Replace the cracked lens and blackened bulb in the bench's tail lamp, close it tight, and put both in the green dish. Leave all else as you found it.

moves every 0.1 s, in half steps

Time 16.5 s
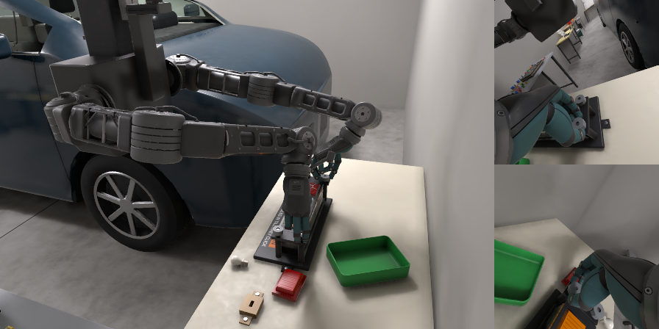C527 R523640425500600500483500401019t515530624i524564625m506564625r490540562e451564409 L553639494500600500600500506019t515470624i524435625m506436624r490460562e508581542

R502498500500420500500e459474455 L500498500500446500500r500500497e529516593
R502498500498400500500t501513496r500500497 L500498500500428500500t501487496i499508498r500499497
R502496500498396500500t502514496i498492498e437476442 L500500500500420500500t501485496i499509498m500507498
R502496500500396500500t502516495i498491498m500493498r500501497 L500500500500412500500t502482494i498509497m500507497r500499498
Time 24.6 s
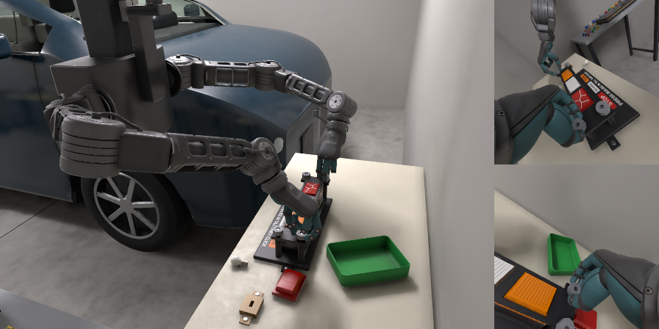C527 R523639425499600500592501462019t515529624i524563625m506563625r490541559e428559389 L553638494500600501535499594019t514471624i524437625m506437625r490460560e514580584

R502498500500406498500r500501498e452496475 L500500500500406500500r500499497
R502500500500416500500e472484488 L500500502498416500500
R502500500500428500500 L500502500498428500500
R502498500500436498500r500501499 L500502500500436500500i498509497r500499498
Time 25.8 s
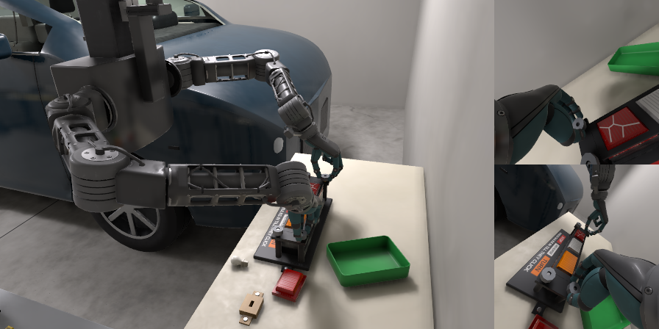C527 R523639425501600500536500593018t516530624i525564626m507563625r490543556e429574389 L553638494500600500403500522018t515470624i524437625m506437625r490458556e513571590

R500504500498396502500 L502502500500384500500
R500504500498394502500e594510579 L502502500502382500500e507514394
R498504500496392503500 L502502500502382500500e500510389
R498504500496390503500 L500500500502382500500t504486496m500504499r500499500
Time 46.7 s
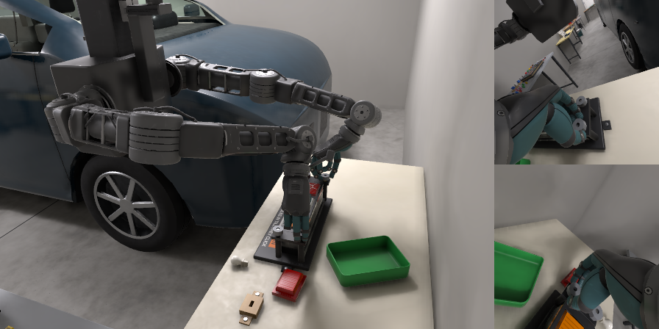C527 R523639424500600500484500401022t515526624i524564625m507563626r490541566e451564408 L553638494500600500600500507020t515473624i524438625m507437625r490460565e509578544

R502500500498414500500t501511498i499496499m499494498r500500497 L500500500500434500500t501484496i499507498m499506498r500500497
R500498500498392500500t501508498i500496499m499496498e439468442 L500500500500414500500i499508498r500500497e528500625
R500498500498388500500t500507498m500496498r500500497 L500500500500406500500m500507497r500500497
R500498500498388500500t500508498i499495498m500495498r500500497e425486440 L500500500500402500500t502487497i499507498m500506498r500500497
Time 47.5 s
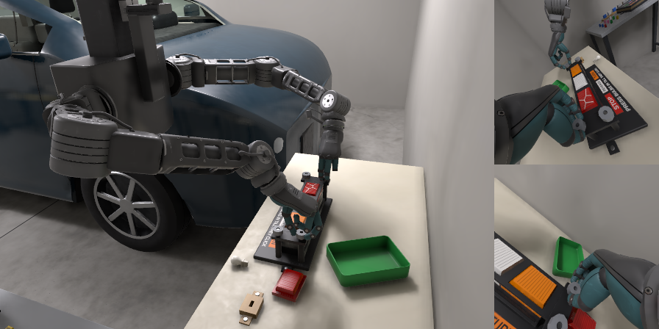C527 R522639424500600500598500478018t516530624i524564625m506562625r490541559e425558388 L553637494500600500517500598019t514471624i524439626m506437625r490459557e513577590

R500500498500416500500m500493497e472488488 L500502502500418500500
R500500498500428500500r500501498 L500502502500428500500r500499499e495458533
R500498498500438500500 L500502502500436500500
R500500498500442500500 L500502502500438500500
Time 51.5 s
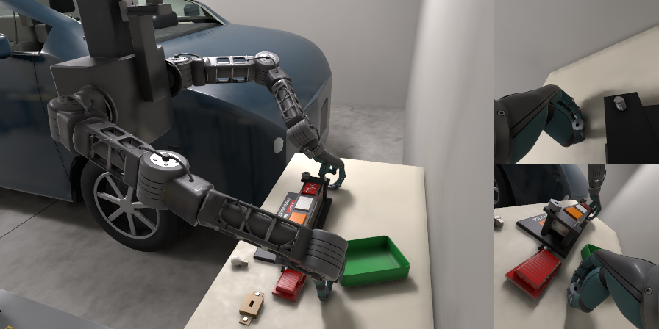C527 R533661399500600500538500593019t515528624i523563625m506562625r490543556e449589410 L563660515500600500401500486019t514472624i524439626m506437625r490457555e513574591

Rt501511497i499494498m500495498
Rt501512497i499493498
hold
Ri499494498 Lt502486496
Rt500505499i500497499m500498499 L500502500500502500500t501493499i499503499m500503499
R500502500500502500500t500499500i500501500m500501500 Lt500501500i500499500m500499500
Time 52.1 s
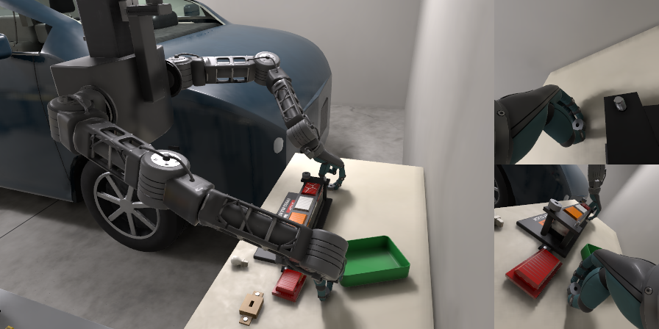C527 R533661399500600500538500593019t515528624i523563625m506562625r490543556e450589411 L563660515500600500401500486019t514472624i524439626m506437625r490457555e513574591

Rt500498500i500502500m500502500 Lt500502500i500497500m500498500
R498500500500500500500t500496500i500504500m500504500 Lt500504500i500496500m500495500
R498488500t500488500i500512500m500515500r500499503 L498486500t500511500i500486500m500488500r500501503
R500466500i500512500r500498506 L498460498t501511500i500485500m500487500r500503506
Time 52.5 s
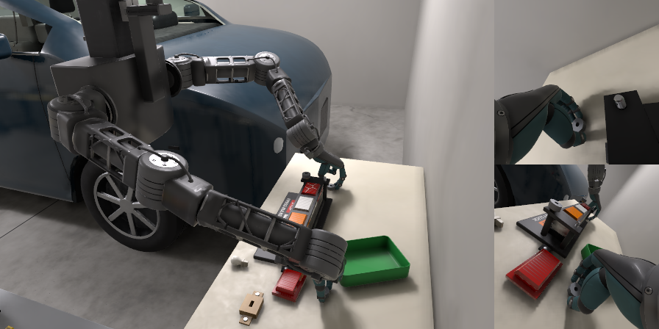C527 R532660399500600500538500593030t515523624i524569625m506568625r490542557e449588409 L562659515500600500401500487031t514477625i524433626m506431625r490457556e513574592

R500442502500502500500t500493500r500497506 L495438495500518500500t501507500i500489500r500502507
R497428507500504500500r500499506 L491428491500548500500r500502506
R491432509500516500500i500501501r500500504 L484422488500576500500r500500505
R490450514500532500500r500500503 L478418485500592500500r500500503e477454562
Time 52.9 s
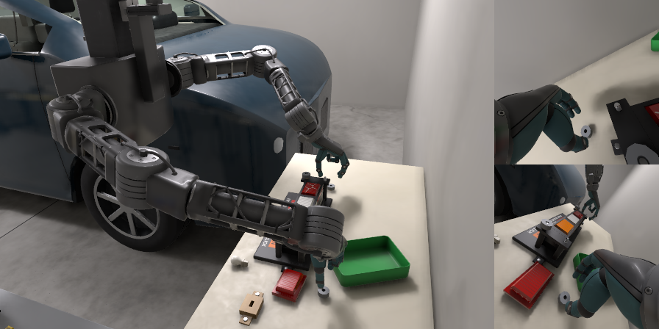C527 R532647400500600500543500591047t515516624i524578625m506578625r490540564e441581399 L560645513500600500401500517048t515484625i524422626m506422625r490460564e510568600

R488460514500546500500 L475426481500596500500
R486460518502554498500e428452446 L475442481500594500500
R483458523502558498500t500500501e429448454 L479464483500588500500e489478520
R480460527502560500500e436446463 L484478486498580500500e495488507
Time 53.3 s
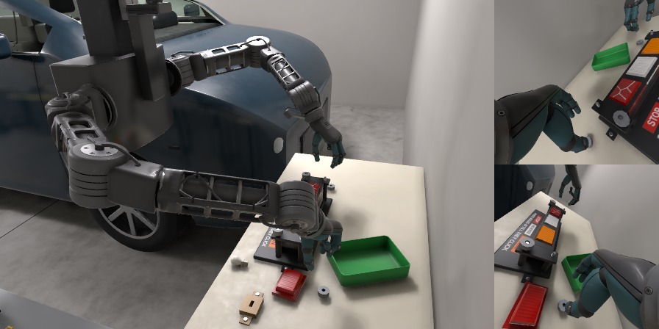C527 R529639403500600499572501569047t515516624i524578626m506578625r490540566e426571388 L556632509500600501433500574048t515484625i524422626m506422625r490460566e507561608

R478466529502560500500e446448473 L484488488498574502500e500508500
R480472529504560497500e457444484 L484490488500572502500
R482480527504560499500 L482494486500574500500
R483486525502558500500 L482494484500576500500
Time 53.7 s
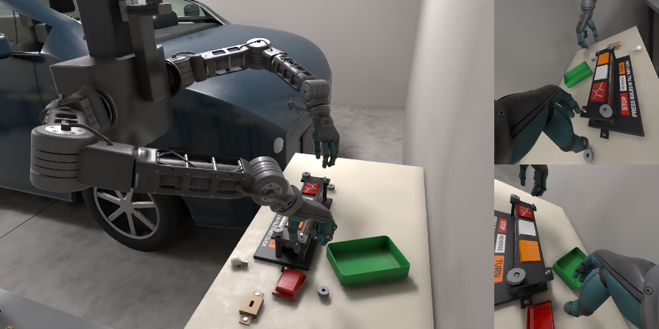C527 R524633409500600500595500532047t515516625i524578626m506578625r490540566e417560384 L552630507500600500479500598048t515484625i524422626m506422625r490460566e508564607

R483488523502556500500e488460502 L482494486500576500500
R483492523502558500500e494474503 L482496486498578500500
R481494523502562502500e503480506 L482496486498580500500
R482494527502566500500e516484510 L480496485500584500500
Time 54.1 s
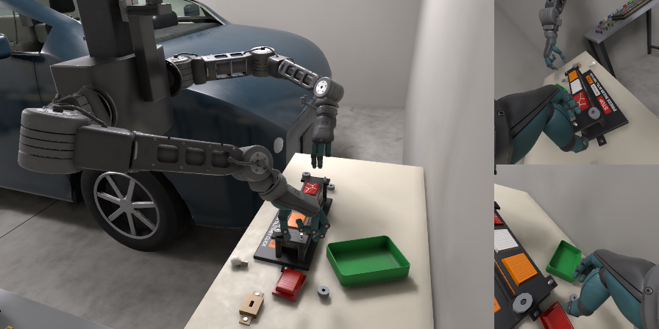C527 R520632414500600500600500491047t515516625i524578626m506578625r490540566e416553384 L549629504500600500534500594048t515484625i524422626m506422625r490460566e511570599

R478494529502576500500e524486513 L479492483500590500500
R475494534502586500500e542486522 L477494481500596500500
R471494540502596500500e561486534 L477494483500600500500
R470492545502604500500e575486544 L480496485500600500500e509492394
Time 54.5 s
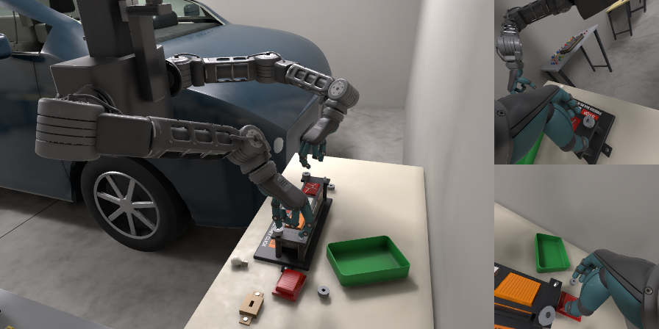C527 R515630420500600501577500437047t515516625i524578626m506578625r490540566e424550389 L544628500500600499585501553048t515484625i524422626m506422625r490460566e515572580

R468492543502608500500e582494553 L484496486502592500500e500486401
R469494541500606500500e579500555 L486498490502576498500e497490420
R473498534500598502500e570508553 L489502492502550500500
R478500529502582502500e555512543 L491506495500524500500
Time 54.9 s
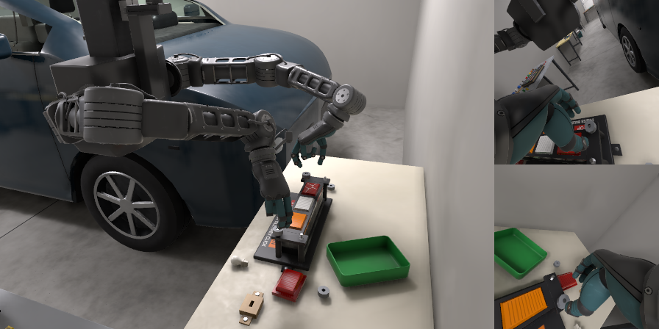C527 R509629428501600499515499401047t515516625i524578626m506578625r490540566e439550399 L541628497500600500600500501048t515484625i524422626m506422625r490460566e514570564

R485504522502554502500e532512526 L495506497500508500500
R488506516502526502500e516508514 L498504498
R493506509 L498502498
R497504505 L498500498500500500500
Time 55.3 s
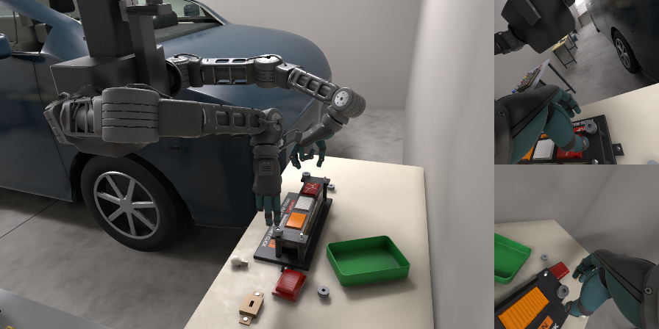C527 R506629431500600500489500401047t515516625i524578626m506578625r490540566e443551403 L540629497500600500600500497048t515484625i524422626m506422625r490460566e514570563

R498502502500500500500
hold
hold
R508514497t500503500i500497500m500498501 L497514508t500497500i500503500m500502500
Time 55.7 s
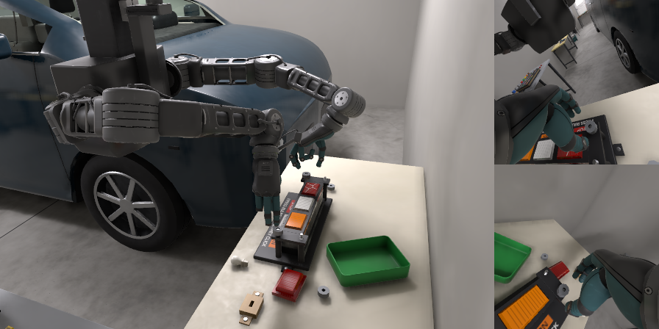C527 R506630432500600500489500401047t515516625i524578626m506578625r490540566e443551403 L540628497500600500600500497048t515484625i524422626m506422625r490460566e514570563

R515528492t500506500i500494500m500496501 L496528517t500495500i500506500m500505500
R513536494500500502500i500494499m500495500 L496536517t500495500
R507534495t500505500i500494500m500494500 L499534510500502498500t500495500i500506500m500505500
R504532497t500505500i500494500m501494500 L498532502t500495500i500506500m500505500
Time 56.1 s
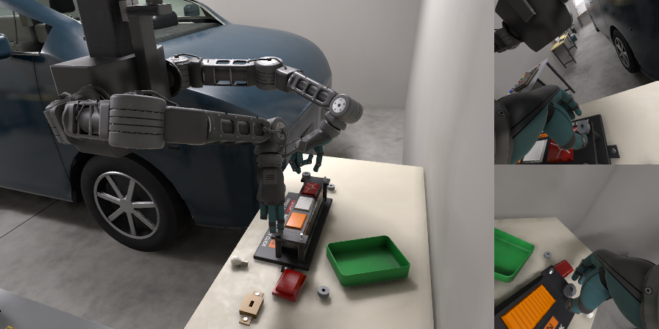C527 R508636431499600500489500401035t515521625i524571625m506572625r490540566e445555404 L539635500500600500600500497037t515479625i524428626m506427625r490460566e515573566

R502526498t500505500m501495500 L498526500500500500500t500495500i500506500m500505500
R500516500t500506500i500494500m500494500 L500516500t500495500i500506500m500505500
Rt500506500i500494500m500494500 L502506500500498500500t500495500i500506500m500505500
Rt500506500i500499500m500494500 L502500500500500500500t500495500i500507500m500505500
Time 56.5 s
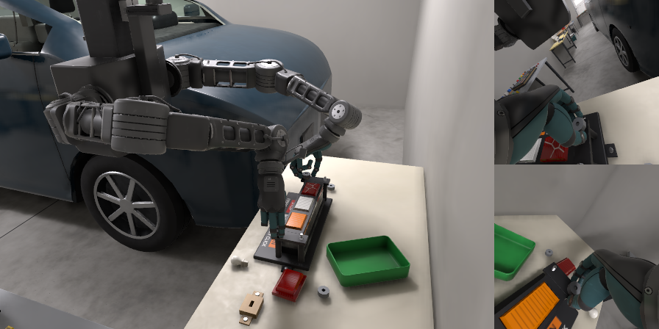C527 R508640430500600500489500401022t515528625i524566626m506565626r490540566e446557404 L539639500500600500600500497024t515473625i524435626m506433625r490460566e514575565

R500500502500502500500t500505499m500494499 L500500500500502500500t500495500i499502500m500505500
Ri499495499m500497499 Lt500495500i499501499m500500499
R500500502500500500500t501511496i499490497m499495497r500501498 Lt500495498i499506498m500502499
Rt501514495i499488497m499493496r500500497 Lt501489496i499511497m500506497r500500498
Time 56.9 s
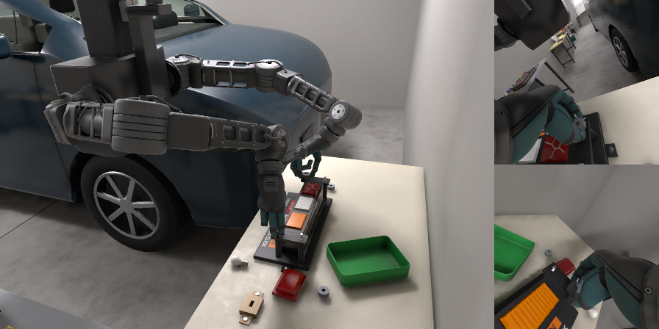C527 R508640430500600500489500401019t515530624i524565626m506564626r490540565e446557404 L539638500500600500600500496020t515470625i524435626m506434625r490460566e514575565

R500500502t502516495m500492496r500500497 Lt501483494i498514496m500510497r500500497
Rt502517495i498488497r500500497 Lt501482494m500509497
Rt502518494m500492497r500500497 Lr500500497
R502500502500492500500i497487496r500500497 L502498502500492500500t501485495i498510497m500506497r500500497
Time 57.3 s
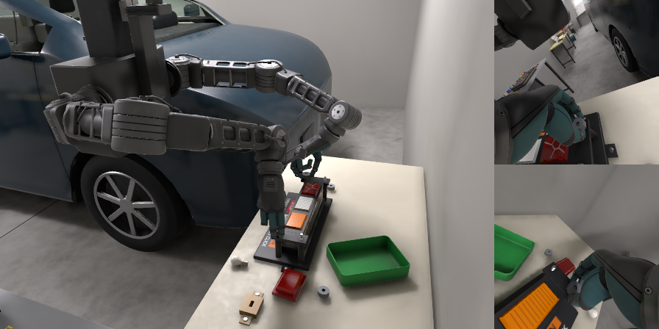C527 R508640430500600500489500401017t515531624i524565626m507563625r490540561e446557404 L539639500500600500600500496018t515470624i525438626m506436625r490460562e514575565

R502500502500456500500r500501497e479482483 L502500502500456500500t501488496i498509497m500505498e504494540
R502498500500416500500 L502500500500416498500r500499497
R502498500500392500500r500501498e436472450 L500498500500394498500t502487496
R502498500500388500500 L500498500500388500500t502485496i497511497m499507498r500499497e493492610
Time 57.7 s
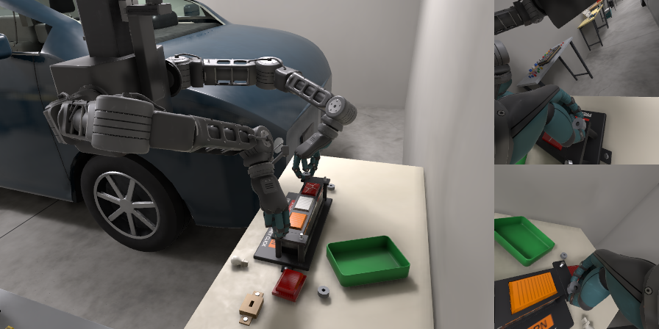C527 R508640430499600500538500407017t514531624i524565626m506563625r490541558e438553398 L539639500501600501590499544018t515470624i525438626m506436625r490459559e515575579

R502498500500390500500r500501498 L502498500500390500500t503483495
R502498500500390500500e411516442 L502498500498394500500t503482495r500499498e481480596
R500498500500394500500 L502500500498400500500t503481494i498511496
R500498500500400498500 L502500500498408500500m500506497r500499499
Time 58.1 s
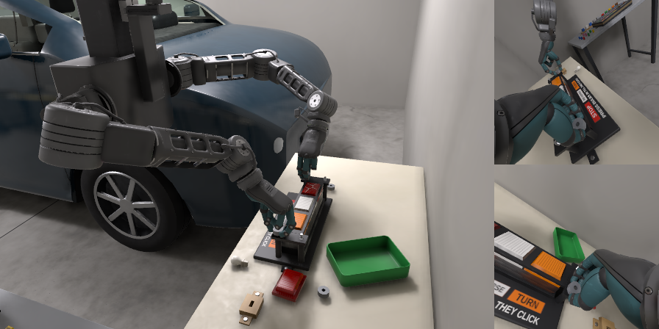C527 R508640430499600500592501461017t514531624i524564626m506562625r490542556e421554386 L539639500500600501535499594018t515470624i525438626m505437625r490458556e511571598

R500498500500412498500e444516474 L502500500500420500500e486460540
R500498500500420500500 L502500500500428500500
R500500502500430500500 L502500500500434500500
R500498500500438500500 L502500500500440500500
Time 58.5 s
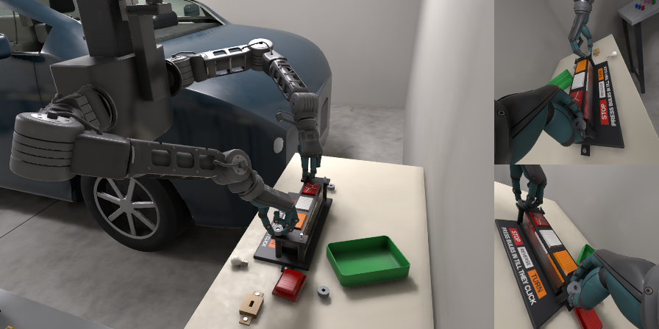C527 R508640430500600500598500518017t514531624i524564626m506563625r490542556e413555383 L539638500500600500483500598017t515470624i525438626m505438624r490457556e509563604

R500498500498442500500e495510497 L500500500500442500500e497488505
R502498502498444500500e495540493 L500500500500442500500e499518508
R500500500500442502500e495558491 L502500500500438498500
R500500500500436502500t502512497i499491497m500496498r500501499 L502500500500430498500
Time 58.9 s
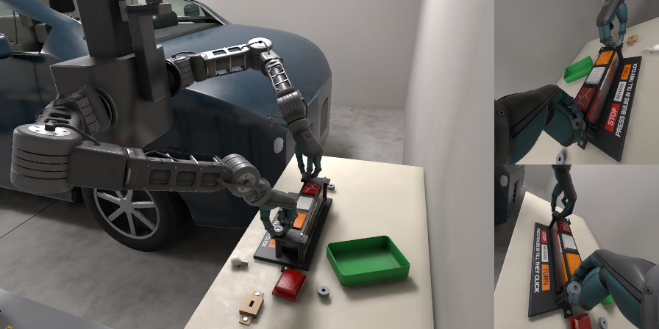C527 R509640430500600500583500556017t514531624i523564626m506562625r490542556e412562382 L539638500500600500444500583017t514470624i525438625m505437624r490457556e508563605

R498500500498428500500 L504500499500420500500t503484495i497510497m501505498
R498500500498420500500t502513496i499490497m500495498 L504500499500410500500
R498500500498412500500 L502500500500402500500t503483495
R498500500498402502500t503515496i498489497m500493498e571524530 L502498500500394498500t503481494i497511496m500506498e522510416
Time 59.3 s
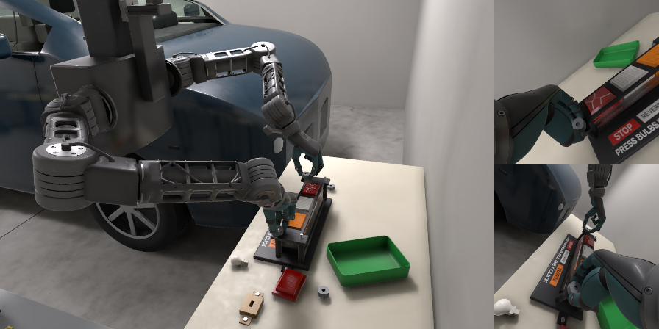C527 R509639430500600500541500591018t514531624i524565626m506563625r490543555e418570384 L539638500499600500406500535018t515470624i525438626m506437624r490457556e511566597

R498502500498394502500t503517495i498488496m500492497 L502498500502390498500
R498502500498390502500t504518494e588512552 L502500500502390500500e516502397
R496502501498388500500 L502498502500388500500i498511497
R496502501498388500500e582498563 L502498502502388500500e505516406
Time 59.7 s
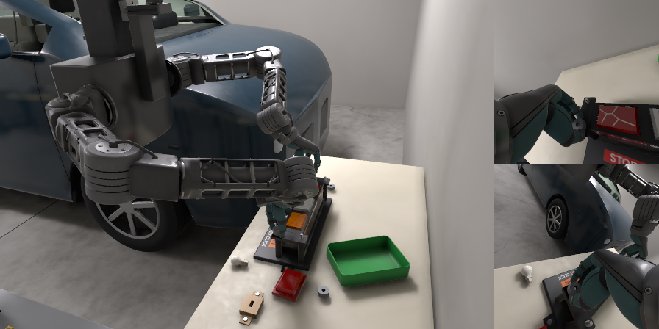C527 R509639430501600501466499594017t514530624i524564625m506562625r490543555e436573394 L539638500500600499409500459018t514471624i524439625m506438624r490457556e515568578

R496502501496398503500e574488562 L502500500502398500500e500504415
R498500500496436503500 L502498500502438500500
Re518496516 L500498502500476500500t506481494e499488480
hold
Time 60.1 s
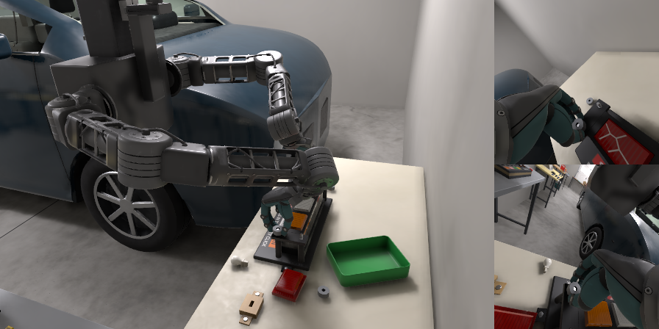C527 R509639430500600502426499568018t514529624i524563625m506561625r490543555e445572402 L539638500501600500438501422017t513471624i525439626m506437625r490457556e515568567

hold
Rt503514496i499493498m500496498 Lt504486496i498507497m500504498
Rt501504499i500498499m500499499 L502500500t501496499i499502499m500501499
Rt500499500i500501500m500501500 Lt500501500i500499500m500499500
R497500496498508500500t500497500i500504500m500504500 L502500500500506502500t500503500i500497500m500496500
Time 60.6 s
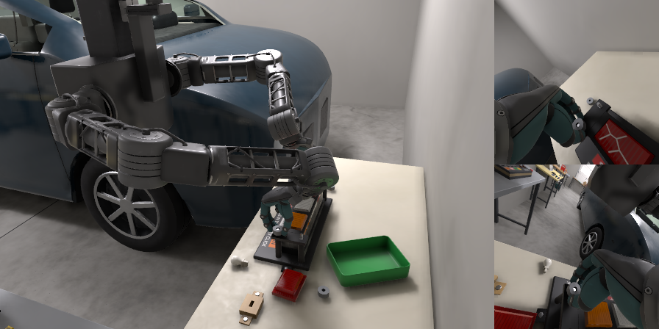C527 R509639431500600501426499568020t514527625i524563625m506562625r490543555e445572402 L539638500501600500438501422020t514472624i525438626m506437625r490457556e515568566

R497502496498544500500t500496500i500506500m500507500r500500501 L502500500500544502500t500505500i500494500m500494500
R499502496498584500500t501494499i500507500m500510500r500498505e442494450 L500500500500584502500t501507500i499489500m500491501r500502505
R499500496500606500500t501496500m500507501r500499505 L498500502500606500500t501505500i499492500m500495501r500501505
R500498498500612498500t501498500r500499505 L498500502500610500500t501501500i499496500r500500506e493474594
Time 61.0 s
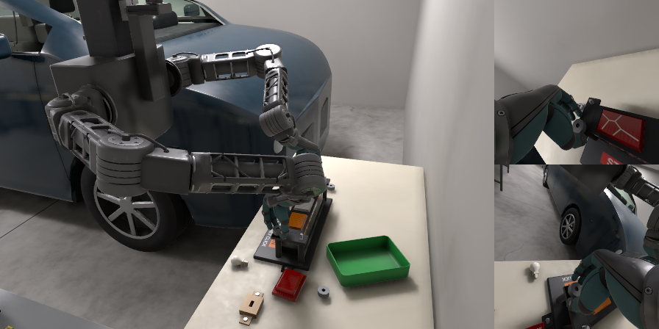C527 R508639430500600500467500594034t515522624i524571625m506571625r490542559e436572394 L539638500500600500408500460036t514479624i524429626m506428625r490459559e515564577

R500500500500612498500r500499505e411486442 L498502500500610502500r500501505
R500498500502608498500t500501500m500499500r500499505 L498500500500610502500r500501505
R502498498502602498500m500499500r500499504e426470466 L500500500498606502500r500501503e480490588
R502500500502594498500 L500502502498600500500
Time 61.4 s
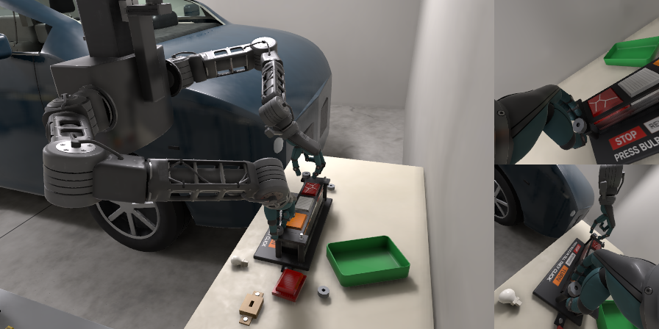C527 R508640430499600499542501591034t515522624i524571625m506571625r490541565e419568384 L539638500500600501407500537035t515478624i524428626m506428626r490459565e512561595

R502498500502582498500 L500500500498592500500
R500498500502574498500e473456494 L500500500500582502500r500500501
R500498500502566498500 L502498500500570502500
R500498502504560499500e488468500 L502498500498562500500
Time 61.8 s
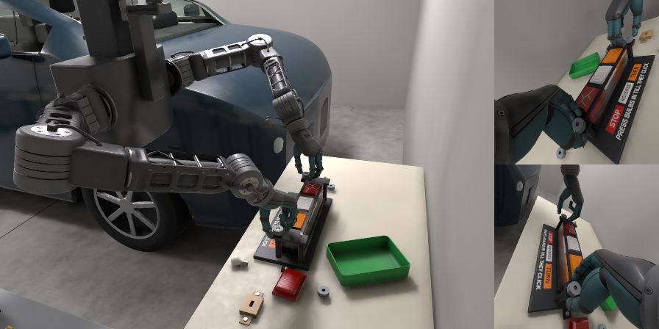C527 R509639430500600499583500556034t515522624i524571625m506571625r490540566e412559382 L539638500500600501444499583035t515478624i524428626m506428626r490459566e509559604

R498500502502556502500e492500497 L502502500498560500500
R498500502500558502500e489518493 L500500500500560500500
R500500500500562500500 L500498500500560500500e504538499
R502500500502570498500 L498500500500566502500
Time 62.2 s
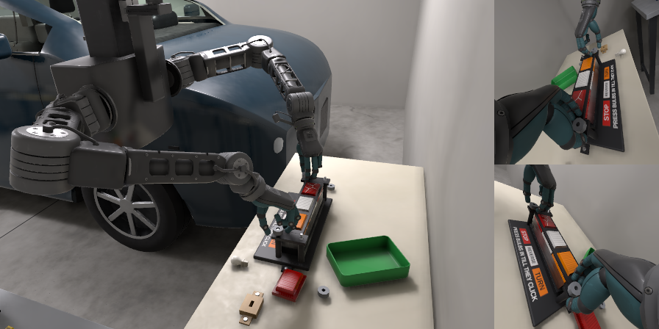C527 R508640430499600500598501517034t515522624i524571625m506571625r490540566e411561381 L539638500501600500483500599035t515478624i524428626m506428626r490459566e509563604

R502498500502580498500 L498500500500572502500
R502500500502588498500e547506518 L500500498498580500500
R502500500500596500500 L500500500498588500500
R502500500500604500500 L502500500500598500500
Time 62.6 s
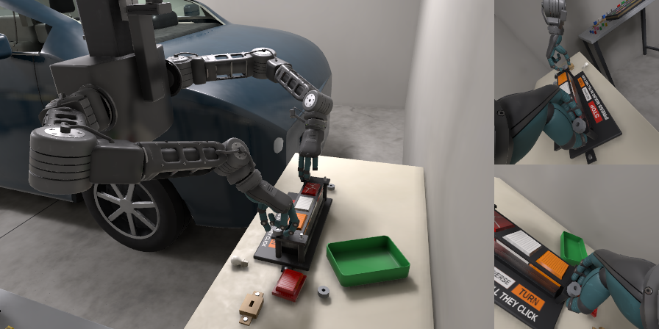C527 R508639430500600500591500458034t515522624i524571625m506571625r490540566e419562384 L539638500500600500538500593035t515478624i524428626m506428626r490459566e511572598

R502500502502610500500e585508544 L500500498500604500500e519522408
R500500502502610500500e586504550 L500500498500608500500
R500500500500610502500e587502560 L500500500500610498500
R500502500500612502500 L500500500500612498500e503496393
